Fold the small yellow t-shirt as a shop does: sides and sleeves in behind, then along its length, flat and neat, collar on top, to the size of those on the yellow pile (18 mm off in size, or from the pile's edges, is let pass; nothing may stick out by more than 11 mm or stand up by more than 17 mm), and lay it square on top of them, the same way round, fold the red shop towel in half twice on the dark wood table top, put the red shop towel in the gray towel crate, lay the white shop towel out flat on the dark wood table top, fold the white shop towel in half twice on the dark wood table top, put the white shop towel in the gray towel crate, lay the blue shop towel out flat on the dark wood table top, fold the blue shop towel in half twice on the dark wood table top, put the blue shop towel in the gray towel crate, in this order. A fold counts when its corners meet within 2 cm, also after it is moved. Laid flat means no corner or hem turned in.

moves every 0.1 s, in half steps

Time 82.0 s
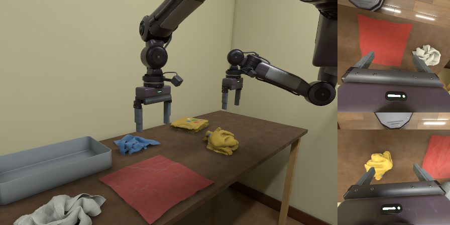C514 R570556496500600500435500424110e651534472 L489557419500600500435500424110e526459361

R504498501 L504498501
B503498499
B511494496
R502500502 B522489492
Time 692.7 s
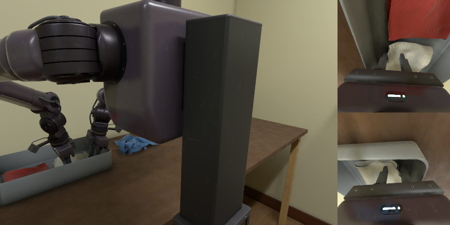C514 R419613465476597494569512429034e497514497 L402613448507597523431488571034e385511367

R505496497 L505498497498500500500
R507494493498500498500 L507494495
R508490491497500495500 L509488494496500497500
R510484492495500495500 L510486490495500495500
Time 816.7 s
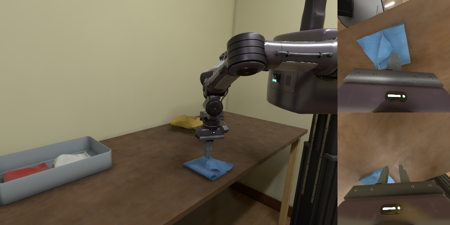C514 R554599515504599486596500528029e587504583 L540603465495600503405496469000e551498398

R509498528500528500500 L467526492493522505500
R510498524500526500500 L485526493495518503500
R508496520500524500500 L494526497498510502500
R509498516502522500500 L500528498
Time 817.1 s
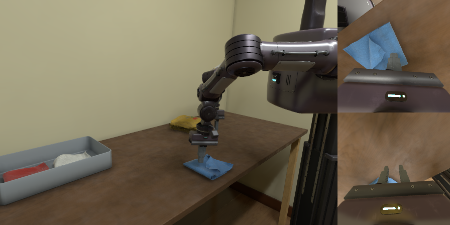C514 R556598520501599486600500508029e595503586 L534609464494600500402494482000e551500402

R508498512502516500500 L502524498
R505498507500510500500 L502516498
R504498503500506500500
L502502498
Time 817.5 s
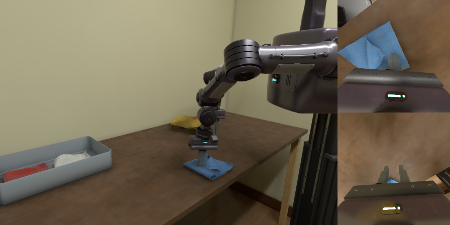C514 R557598523500599486600500499029e598503587 L534613464493600500402494482000e551503403

hold
hold
hold
L502502498
L504508499
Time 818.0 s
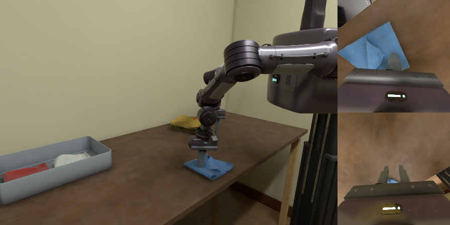C514 R557598523500599486600500499029e598503587 L534614464493600500402494482000e551503403

L504512499
L507512497
L511508498
L514502501
